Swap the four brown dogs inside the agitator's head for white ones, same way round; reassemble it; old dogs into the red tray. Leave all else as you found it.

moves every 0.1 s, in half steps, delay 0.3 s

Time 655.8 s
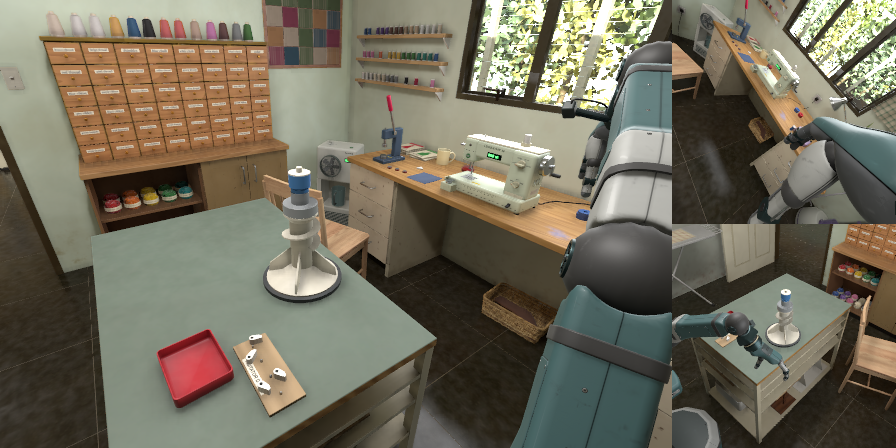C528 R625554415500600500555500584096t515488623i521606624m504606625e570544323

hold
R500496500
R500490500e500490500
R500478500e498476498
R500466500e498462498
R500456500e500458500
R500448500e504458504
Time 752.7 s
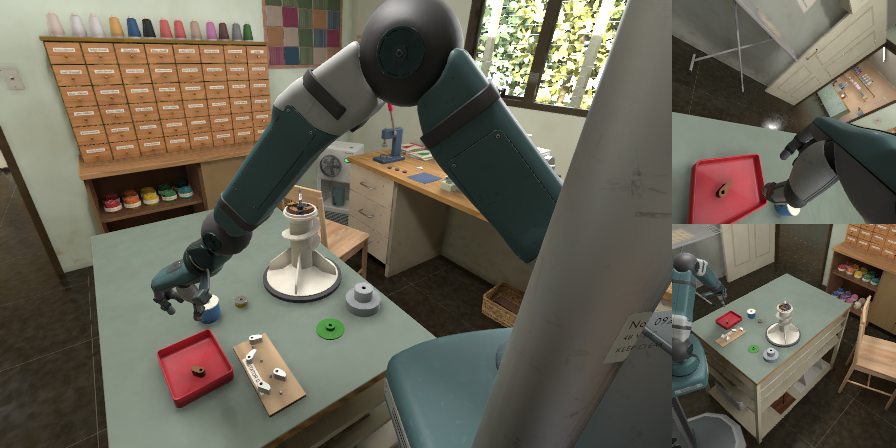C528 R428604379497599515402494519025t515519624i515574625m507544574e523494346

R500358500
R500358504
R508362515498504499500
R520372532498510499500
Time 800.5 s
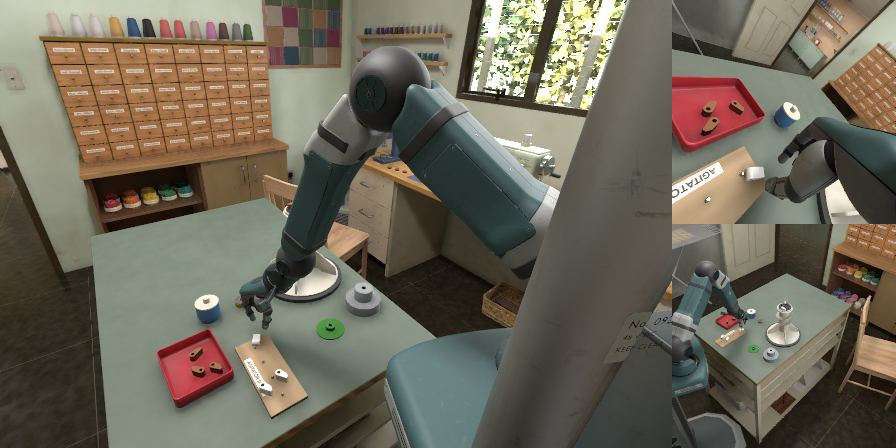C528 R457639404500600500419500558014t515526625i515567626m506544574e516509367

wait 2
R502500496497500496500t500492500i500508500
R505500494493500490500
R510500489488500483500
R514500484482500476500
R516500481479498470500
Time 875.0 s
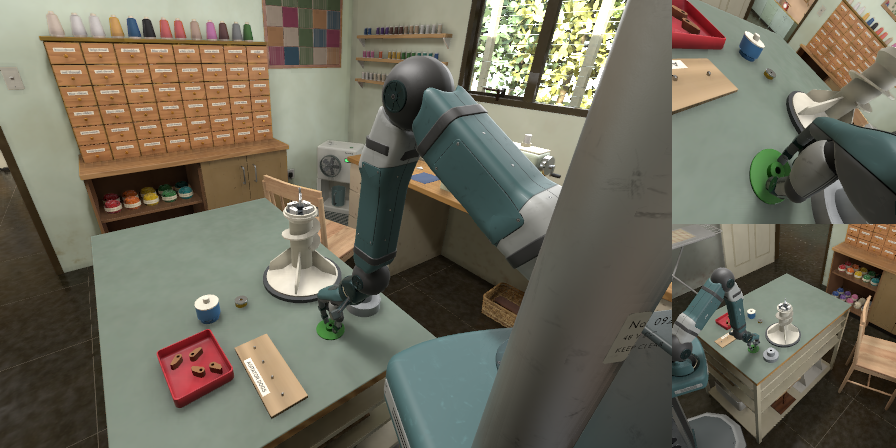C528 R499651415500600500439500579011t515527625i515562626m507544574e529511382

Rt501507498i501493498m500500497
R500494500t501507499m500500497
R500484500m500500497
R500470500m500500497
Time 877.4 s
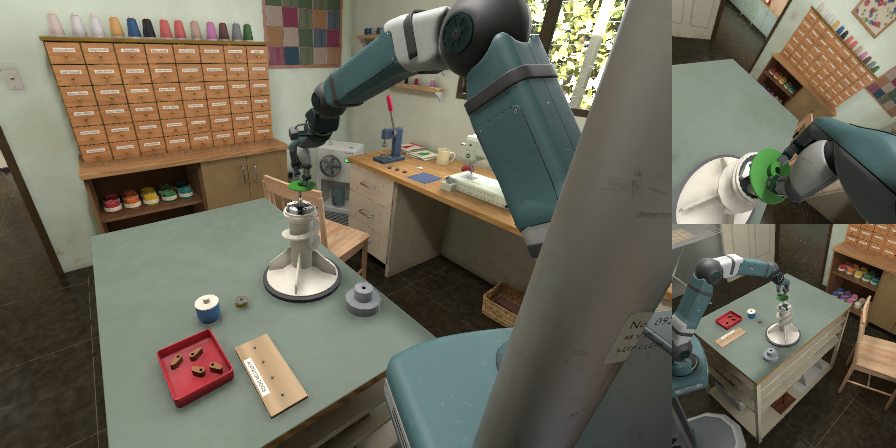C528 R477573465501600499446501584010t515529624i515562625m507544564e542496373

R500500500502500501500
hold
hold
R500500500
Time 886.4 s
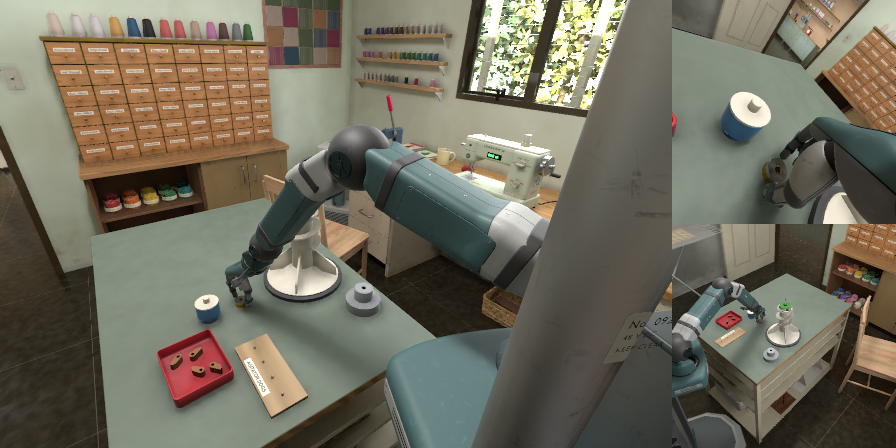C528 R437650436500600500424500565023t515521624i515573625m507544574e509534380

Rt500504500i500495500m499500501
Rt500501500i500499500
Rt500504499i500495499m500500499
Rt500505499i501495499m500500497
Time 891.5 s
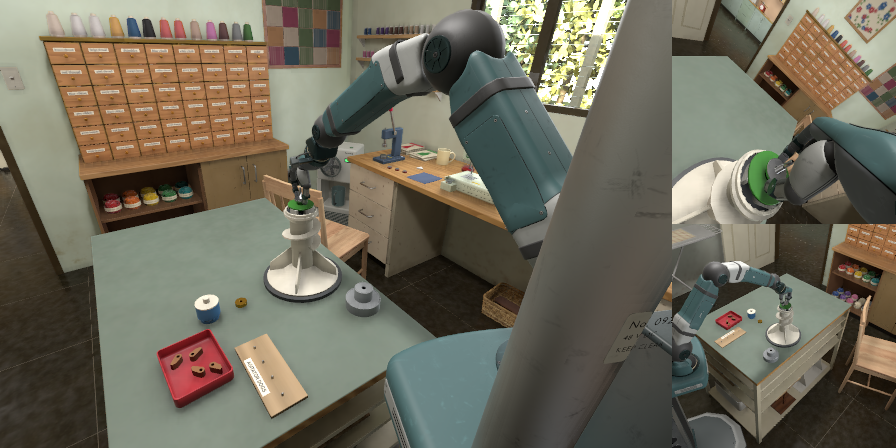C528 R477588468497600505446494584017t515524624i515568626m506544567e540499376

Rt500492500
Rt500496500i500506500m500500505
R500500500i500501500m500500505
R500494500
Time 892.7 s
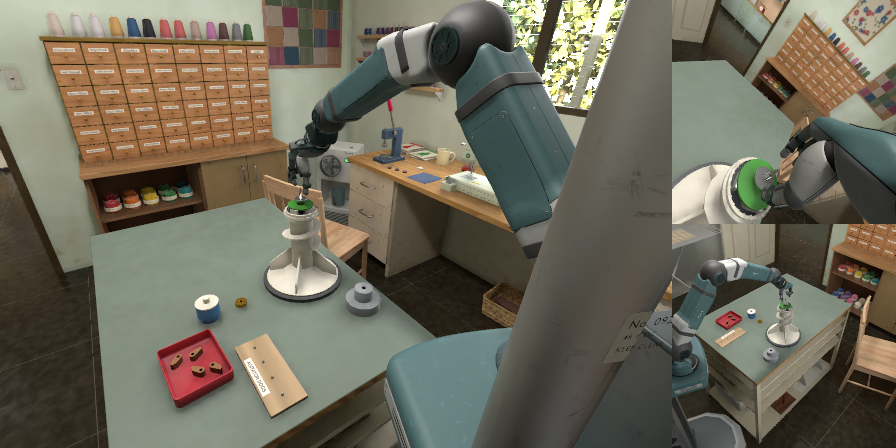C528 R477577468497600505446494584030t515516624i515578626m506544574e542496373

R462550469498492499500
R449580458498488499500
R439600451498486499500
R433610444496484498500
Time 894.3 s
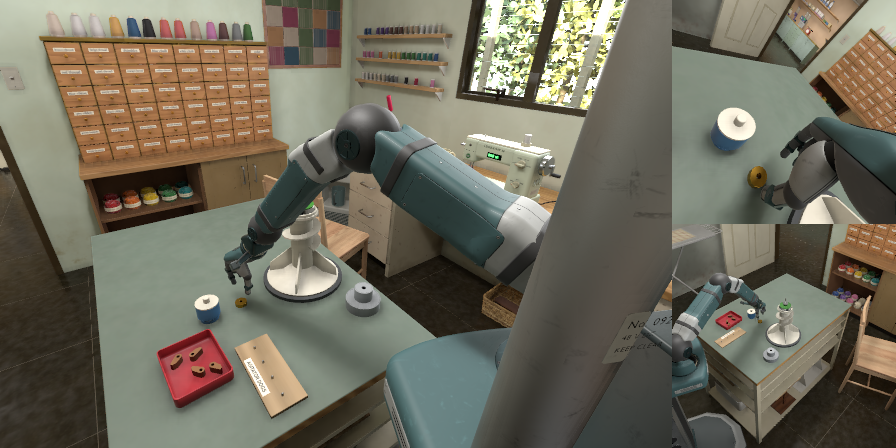C528 R438642436500600500424500565030t515516624i515578626m506544574e511528379

hold
R500498500
hold
hold
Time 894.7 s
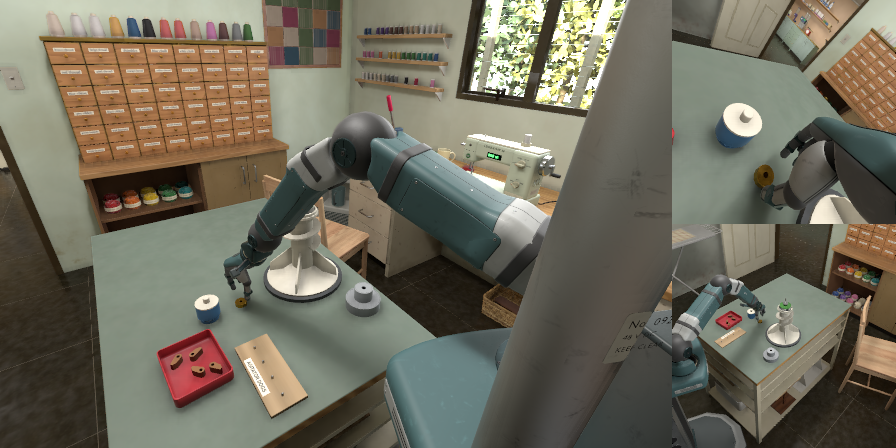C528 R437643436500600500424500565030t515516624i515578626m506544574e510530379

R502500501
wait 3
R499498497t500504500i500496500
R497498496500498500500t501512498i501488498m500500498
Rt500506499i500494499m500499500
Rt500498500i500502500m500500501
Ri499506501
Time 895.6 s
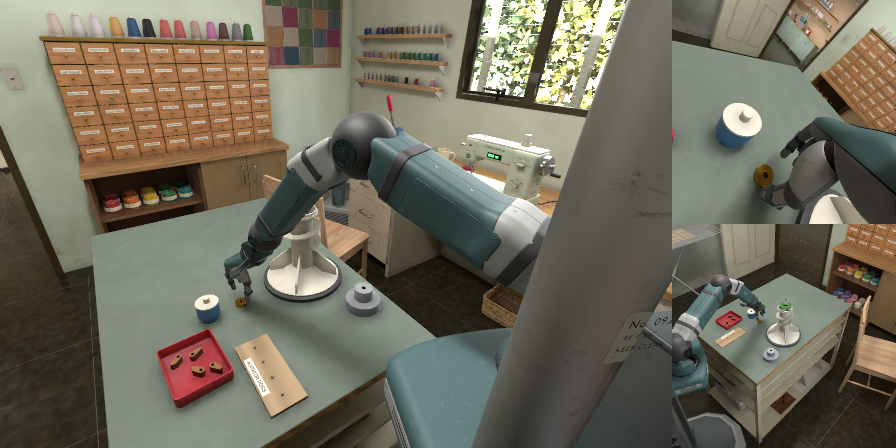C528 R437643436500600500424500565027t515518624i515575626m506544574e510529379

hold
hold
hold
R501500498
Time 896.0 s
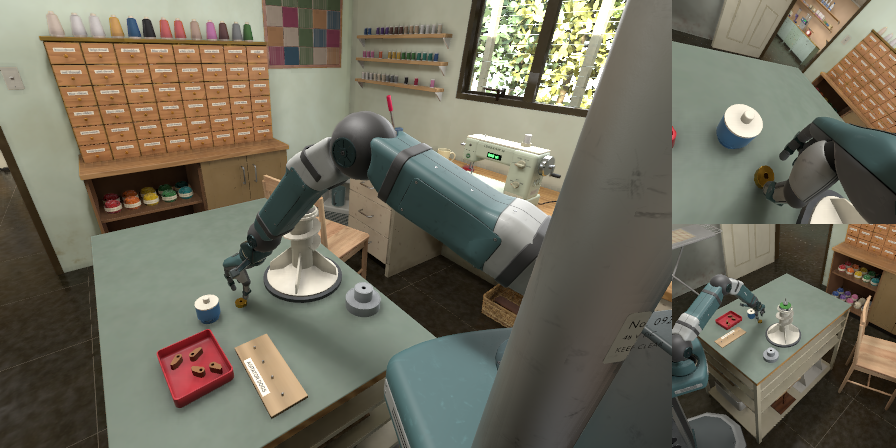C528 R437643435500600500424500564026t515519624i515575625m506544574e510529379

hold
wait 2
R500510500
R501520498
R501532498
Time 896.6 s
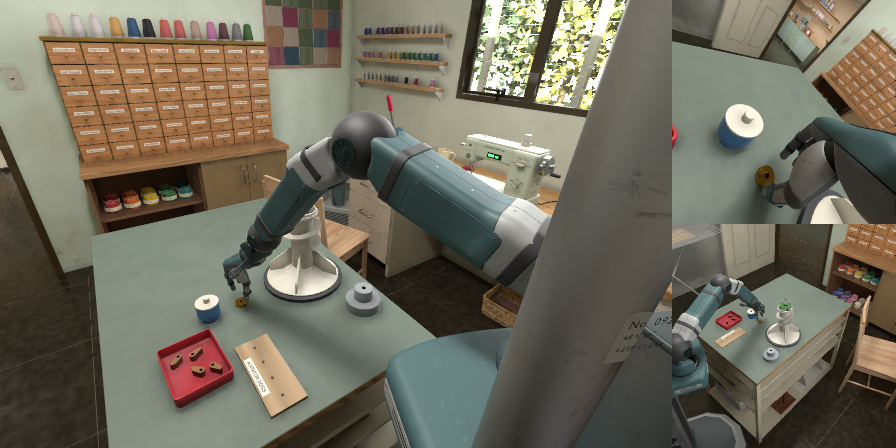C528 R437643435500600500424500564027t515518624i515575625m506544574e510529379

R502536501
R502532501
R502524501
R502512501500500500500
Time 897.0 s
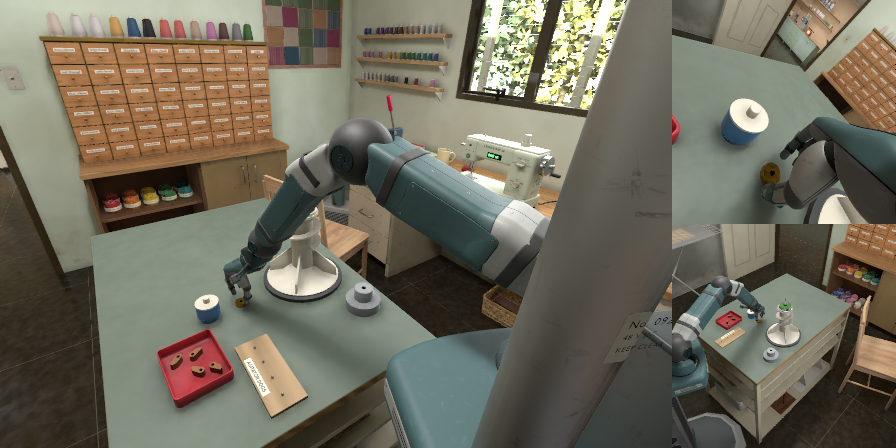C528 R437649435500600500424500564027t515518624i515575625m506544574e509533379

R500504500
hold
hold
R502500501
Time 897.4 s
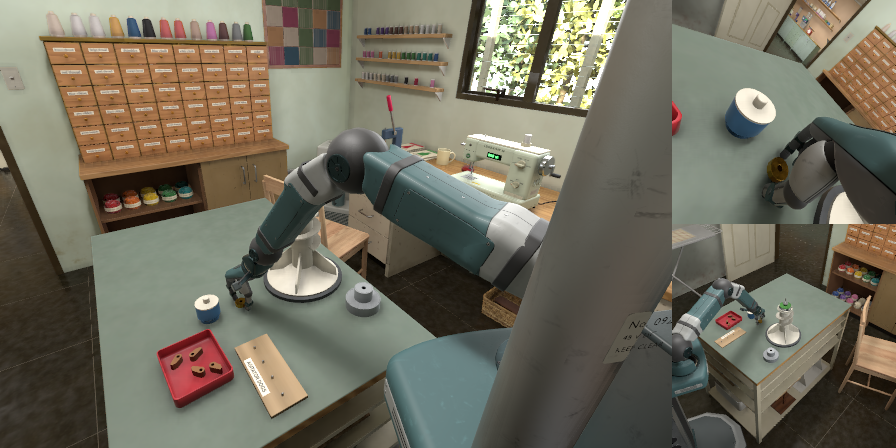C528 R437652435500600500424500564027t515518624i515575625m506544574e509536380

R500500500
R500500500
hold
Rt500505500i500495500
hold
Rt500505500i500495500
Rt500504500i500495500
Rt500504500i500494500
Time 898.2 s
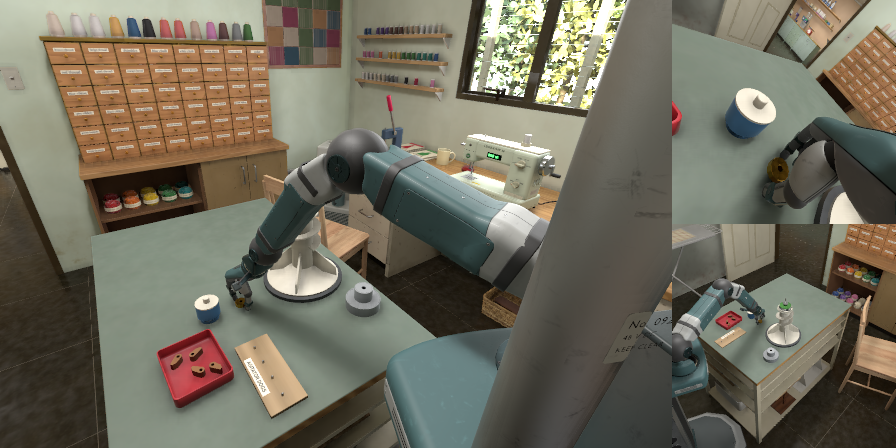C528 R437652435500600500424500564022t516521624i515572626m506544574e509536380

Ri500494500
Rt499500500i500498500
Rt500504499i501495498m500500499
Rt500508498i501492497m500500497
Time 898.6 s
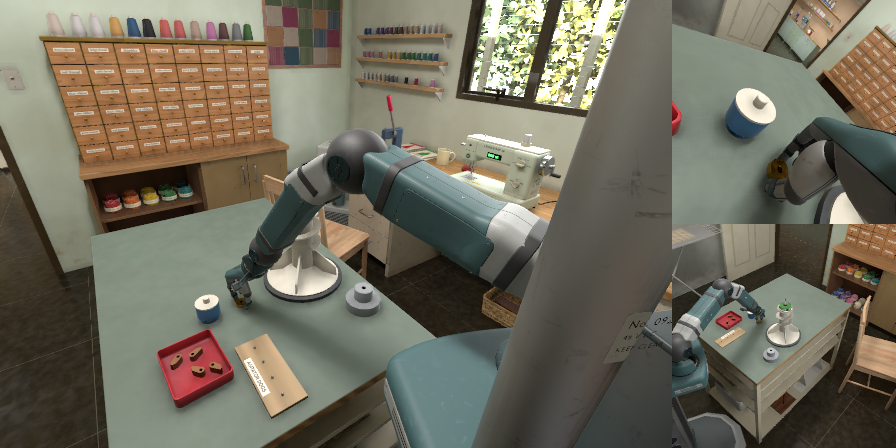C528 R437652435500600500424500564016t516524624i515567626m506544574e509536380

Rt501508498i501493498
R502496501t501509499i501493499m500500497
R502488501m500500497
R500478500m500500497
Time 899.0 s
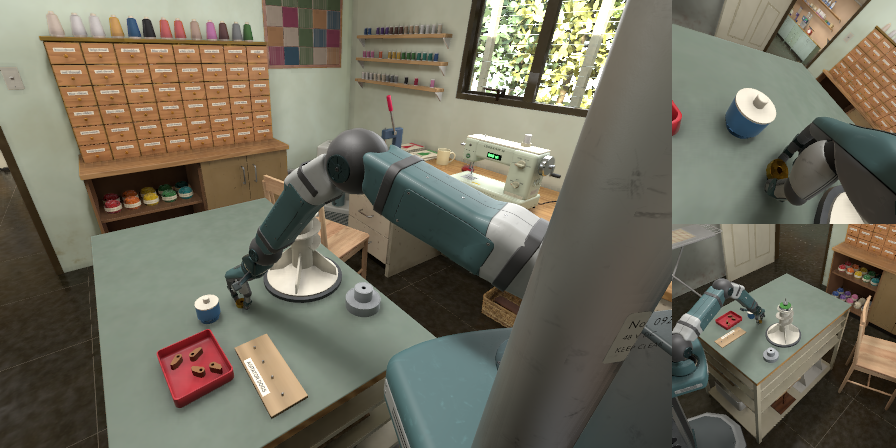C528 R437652435500600500424500564015t515525624i515566625m506544572e509536380

R500464500m500500497
R500450500
R506428505500502500500t501507498m500500497
R514406513500504500500
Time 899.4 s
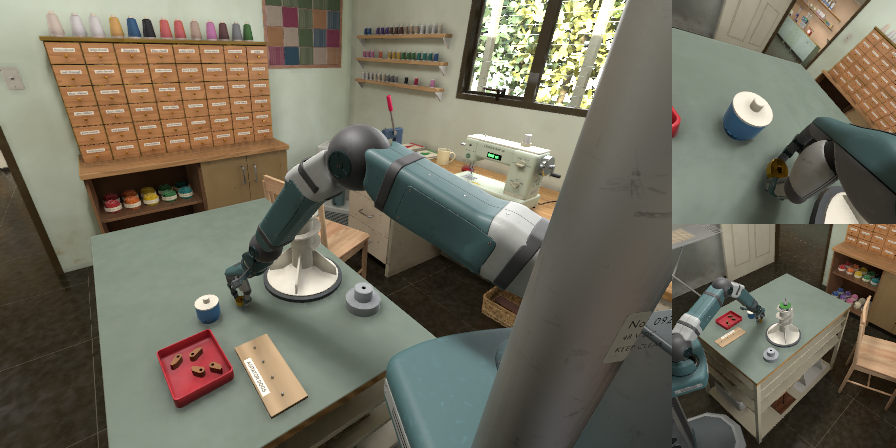C528 R437648435500600500424500565015t515526625i516566626m507544569e509533379

R530390525500506500500m500500497
R543382536500508500500
R553380543500512500500m500501498
R554382545498512499500
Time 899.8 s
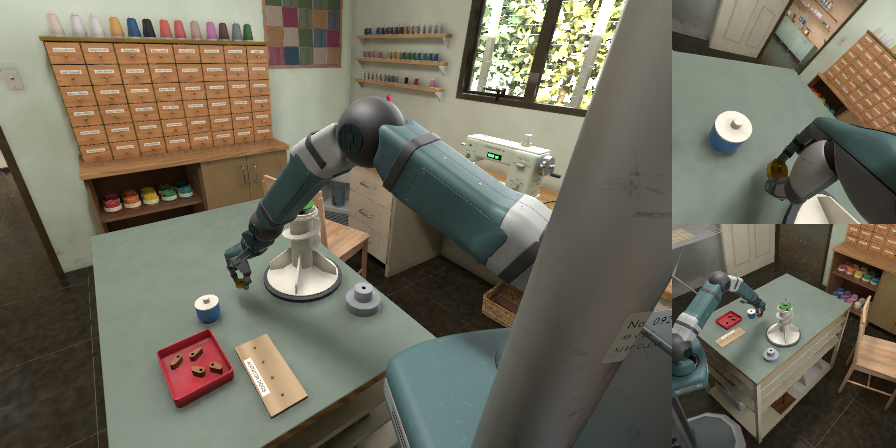C528 R440630438500600500425500566015t515525624i516566626m507544565e515520377

R554384545498512499500
R553384547501512498500
R556384546501512498500
R559384548500512500500
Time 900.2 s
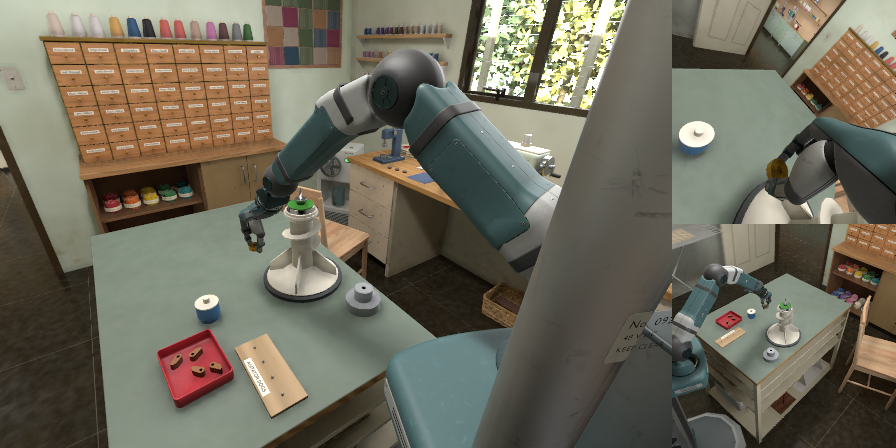C528 R451606446500600500431500572015t515525624i516566626m507545564e526507374

R564392552500514500500
R566404557498514499500
R568434558498514499500
R567464556500514500500
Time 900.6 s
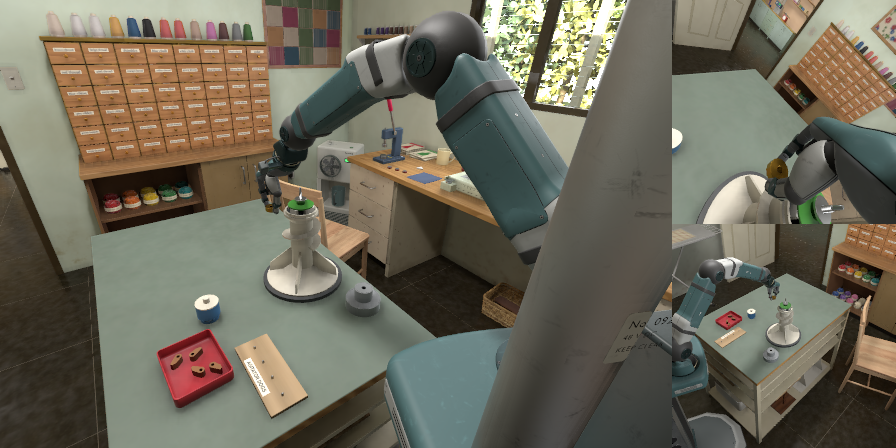C528 R462583456499600500438499578015t515525624i516566626m507545564e535498372

R553488543500510500500
R534498527500506500500
R514502513
R505500504
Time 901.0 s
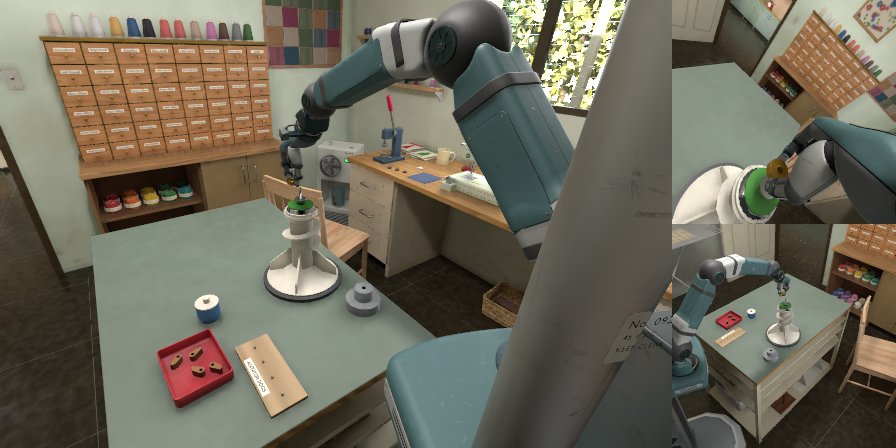C528 R475574466500600500445500584015t515525624i516566626m507545564e541496373

Rt502507499i500492498m500500499
R504498502500500500500
hold
hold
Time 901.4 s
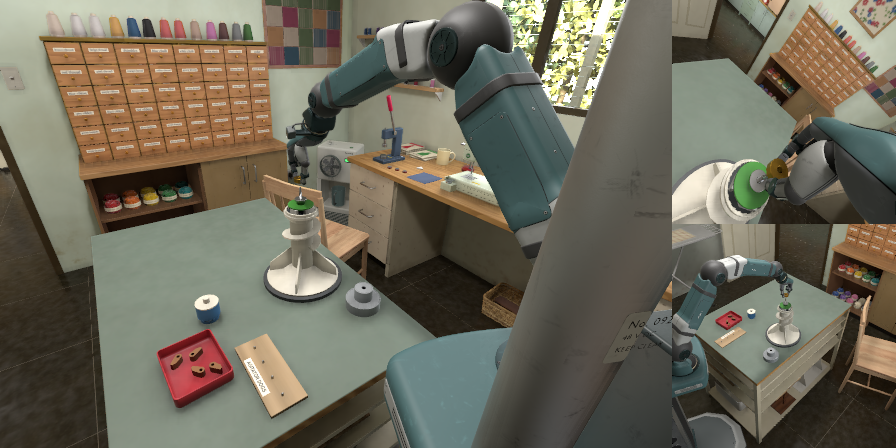C528 R477574468500600500446500584015t515525624i515566626m507545563e541497374

hold
R502508501504500502500
R502516501505500503500
R502526501505500503500
R498530499
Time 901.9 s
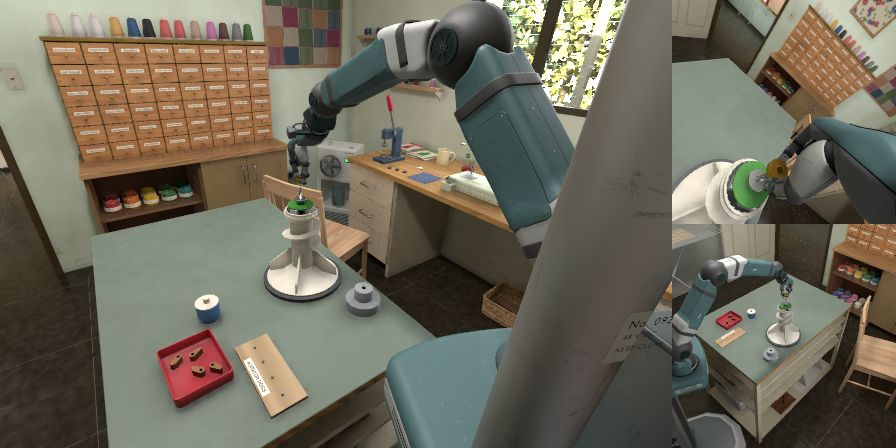C528 R477574468500600500446500584016t516525624i515566625m507545563e541497374

R499532497
R500528500
R502524501
R502520501
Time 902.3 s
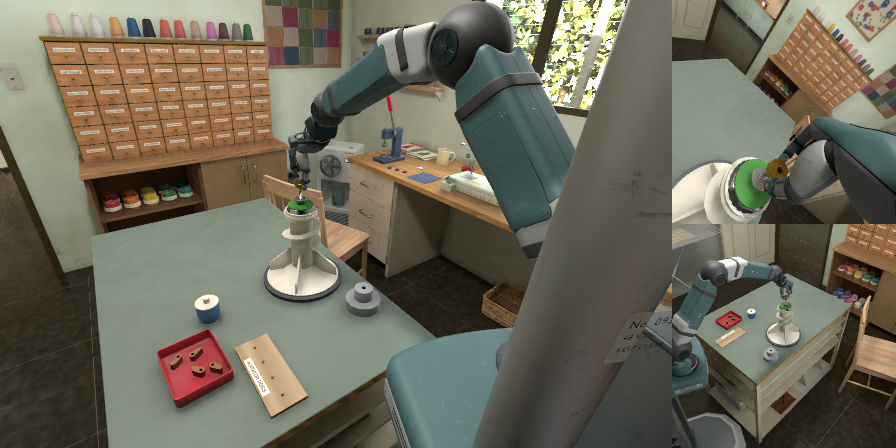C528 R477579468498600503446497584016t516525625i515566625m507545563e541497375

R502514501t499508498i501493498
hold
hold
hold
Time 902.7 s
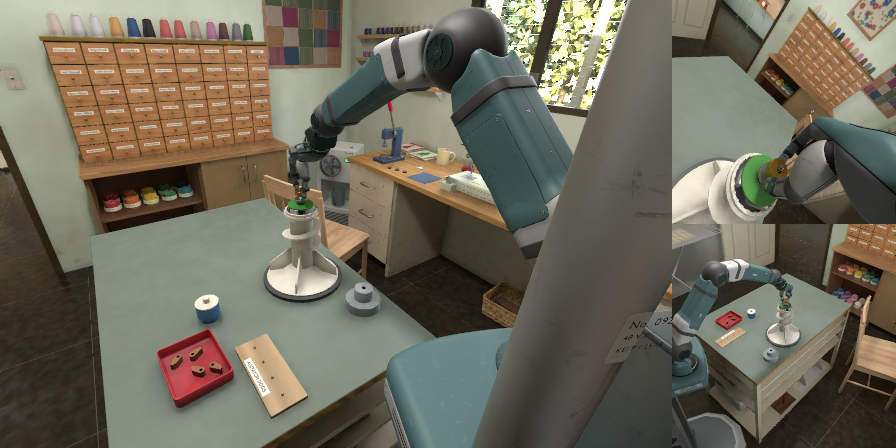C528 R477584468498600503446497584016t517525625i515566625m507545563e540499376

hold
R502498501t499504499i500496499
R500498500t500501500i500501500
R498498495498500499500t500498500i500502500
R494498489495498497500t500496500i500504500
R494498484495498497500t499489500i500511500m500499503
R493500481t499479500i501524499m500499507
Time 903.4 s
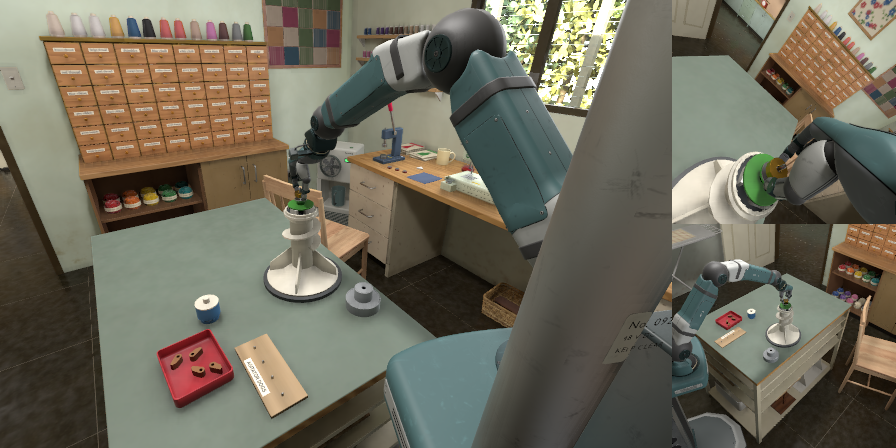C528 R477584468499600502446497584017t517525624i515568625m507545563e540498376

R495498482500498500500t499477500i502530498m500499508
R495500482i500518499m500499507
R497500483500498500500i500505500m500500505
R500500482500498500500i500497501
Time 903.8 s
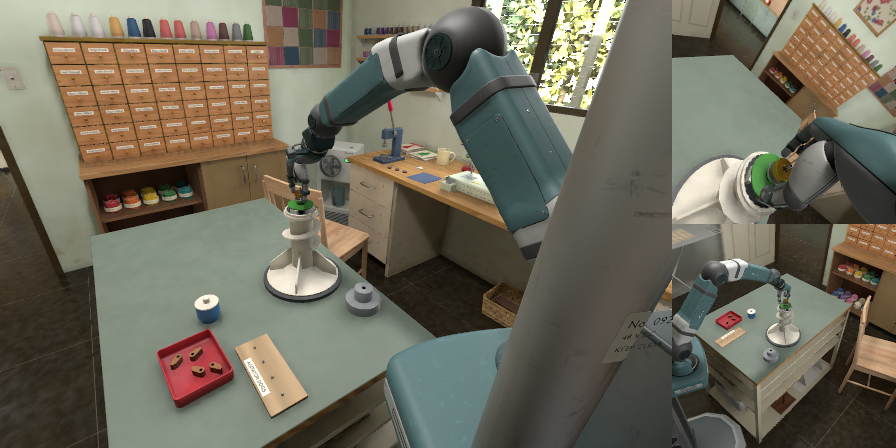C528 R476584465500600500445500584047t516506625i515592625m507544569e540498374

R501498483500498500500
R502500481
R502500481500498500500
R504500482m500500501
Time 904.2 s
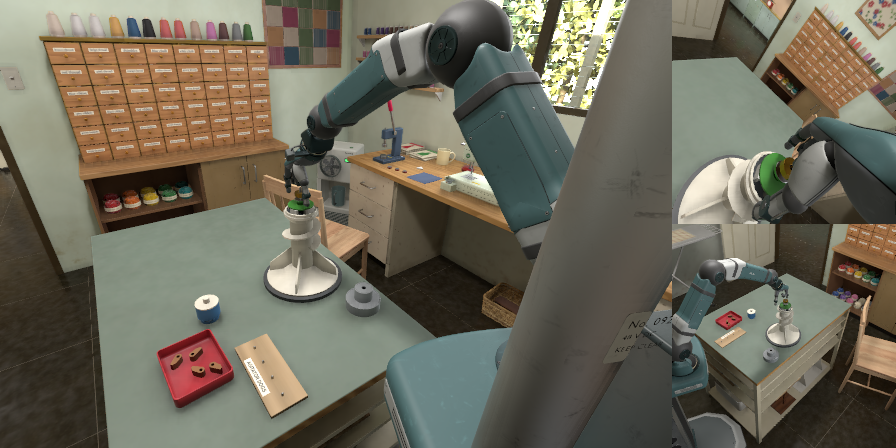C528 R475584461500600500444500583057t516498624i515596625m507543573e540496372

R506500483
R509500485
R513498491
R517498501498502499500
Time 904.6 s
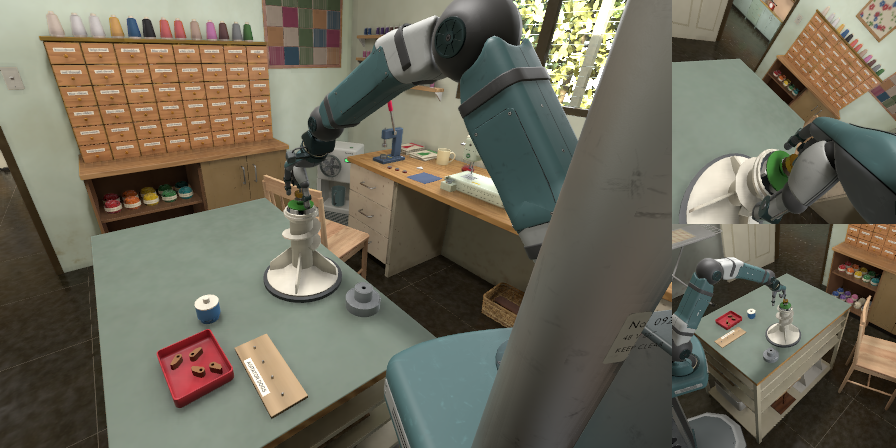C528 R476584457500600500443499582057t516498624i515596625m507543574e541494370

R515500520498504499500
R516502536500506500500
R529502533500508500500i498500500
R542500520500508500500
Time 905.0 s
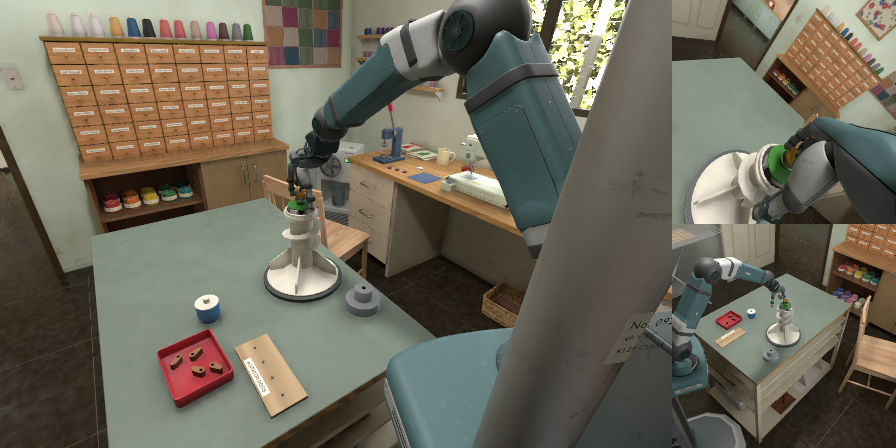C528 R479584457500600500444500583057t516498624i517596626m507543574e542493370

R546500495500506500500
R541500475i499495500
R521500459500500500500i500495501
R500500453500496500500i501495501
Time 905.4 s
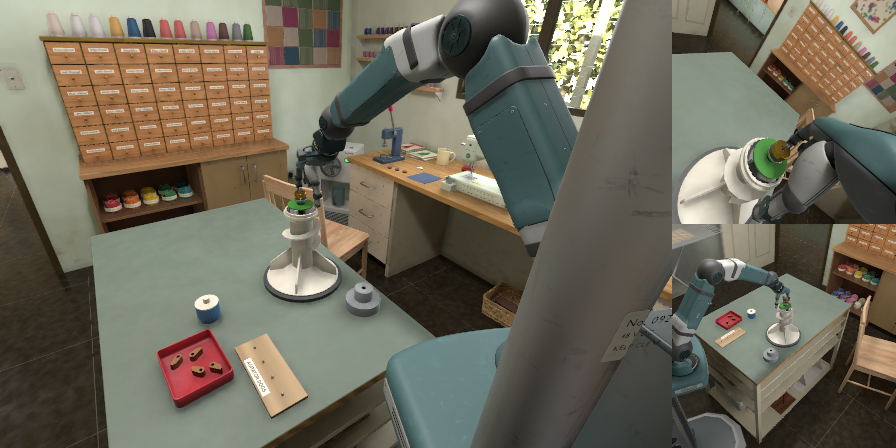C528 R485584462500600500448500586059t516498624i515600625m507544574e545493371

R478500463500492500500
R461502480498492499500
R455502501498494499500
R459502521500496500500i501502500
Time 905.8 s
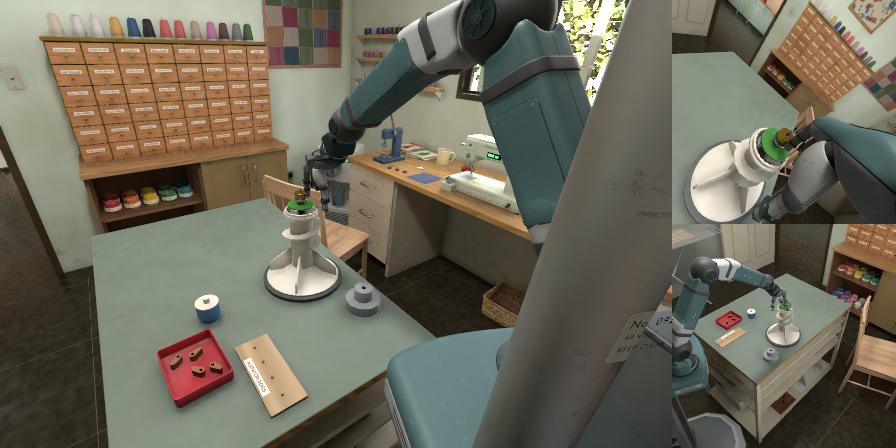C528 R487584454500600500447499585056t515498624i514593626m507544574e547489366

R478500538
R497500545500504500500i500506499
R521500541500508500500i499506499
R540500528500508500500i498504499
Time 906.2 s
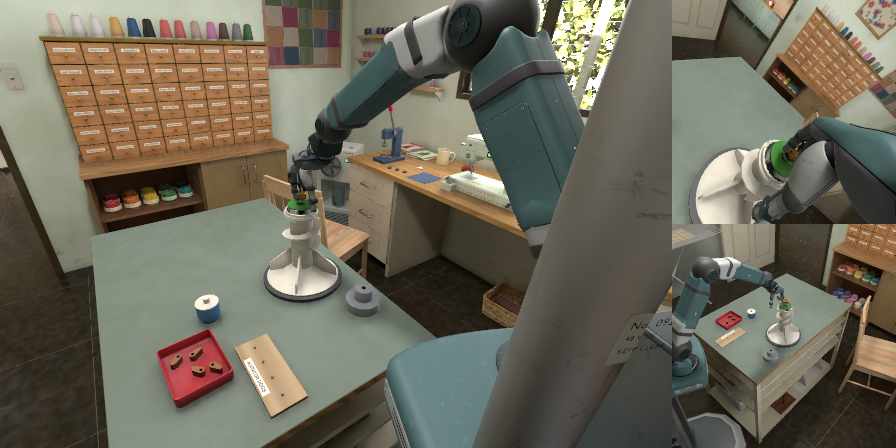C528 R479584456500600500444500583055t516498624i516591626m507544574e543493369

R547500502500508500500
R544500481i498498500
R530500465i499495501
R511500457500498500500i500493501
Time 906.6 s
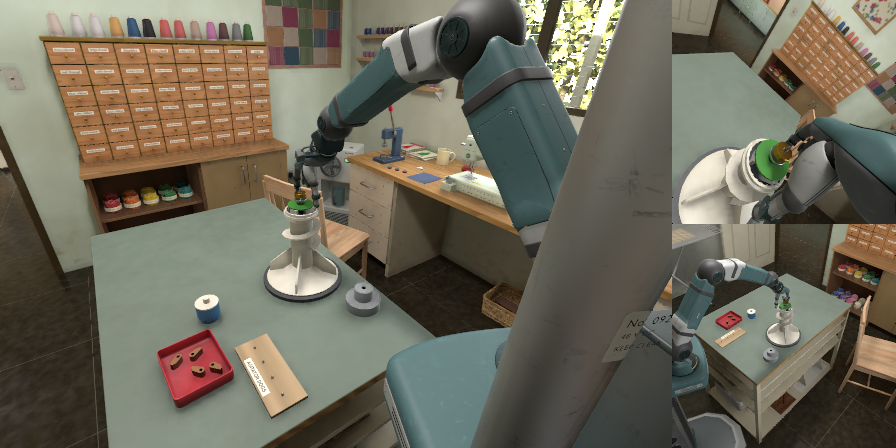C528 R484585462500600500448500585060t516498624i516601624m507544574e544494371

R485500457500494500500i501493501
R464500468500490500500i503495501
R453502491i503499501
R456502515500494500500i502501501
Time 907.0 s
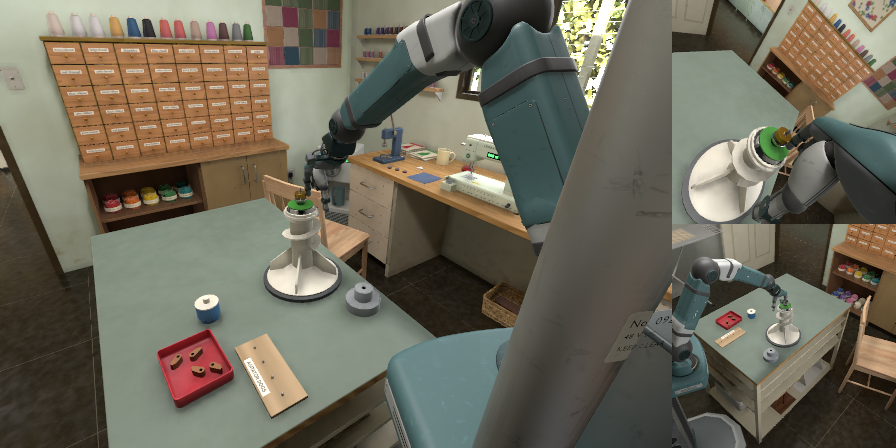C528 R487584455499600500448500585056t515498624i512594625m507544574e547490366

R471500533500498500500i501503500
R489500543500502500500i501506499
R514500542500506500500i500506499
R533502533500508500500i498506499
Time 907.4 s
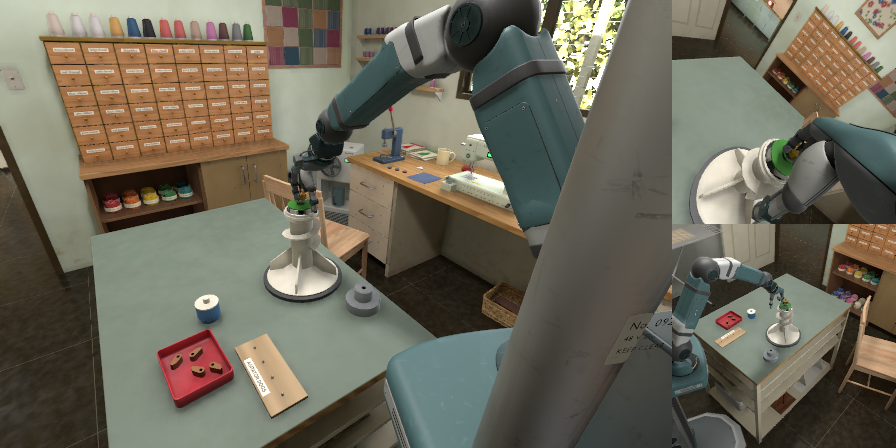C528 R479585456500600500444500583055t516498624i516591626m507544574e543493369

R546500511500508500500
R548500487500506500500i497499500
R535500468i498496501
R521500459500500500500i499494501
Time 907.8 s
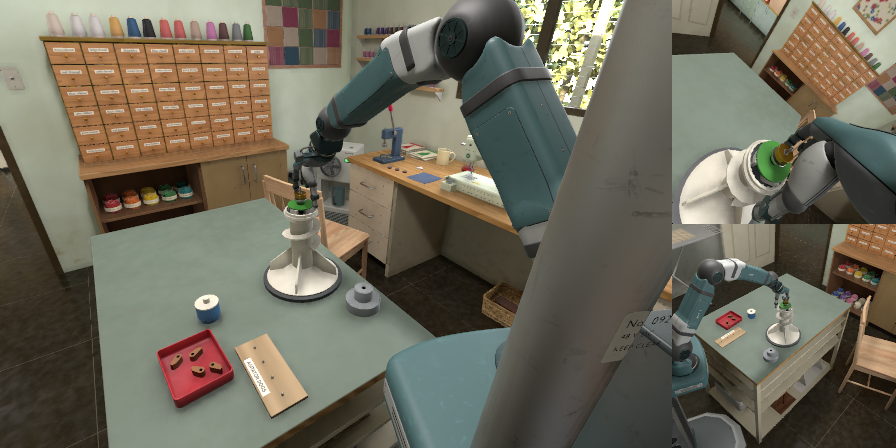C528 R483585462500600500448500585060t516498624i516601625m507544574e544494371

R519500474500500500500i501493501
R520498496500502500500
R517500506i501499500
Ri501501500
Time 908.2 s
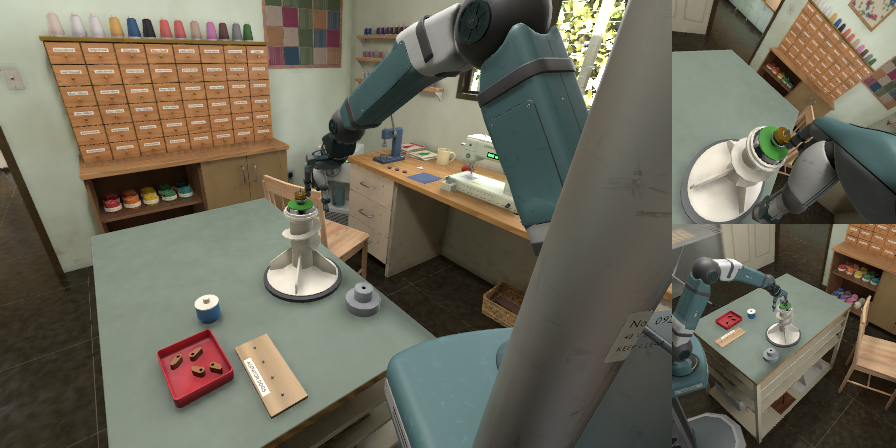C528 R489585456500600500449500586057t516498624i514596625m507544574e547490367

R502500501500500500500
hold
hold
hold
